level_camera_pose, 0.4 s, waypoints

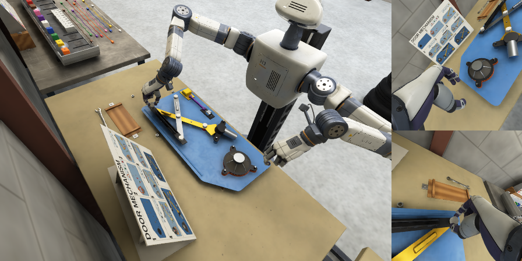R -171 748 779, 0 100 0, -99 0 -14, 7, tips 16 32 124, 16 62 125, 7 45 62, -10 43 56, -22 42 51. L 334 664 423, 0 100 0, 97 0 23, 47, tips 15 -16 124, 24 -78 125, 6 -78 125, -10 -41 66, -21 -39 60. Base. Camera 826, 5 77 63, 100 -6 0
R457687445500600500401500486007t500500500i500500500m500500500r500500500l500500500 L583666356500600500597500523047t500500500i500500500m500500500r500500500l500500500 B500500500

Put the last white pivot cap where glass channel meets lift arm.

R457688444500600500401500486000t501511497i502489497l501499501 L583666356500600501597500523047m500499500
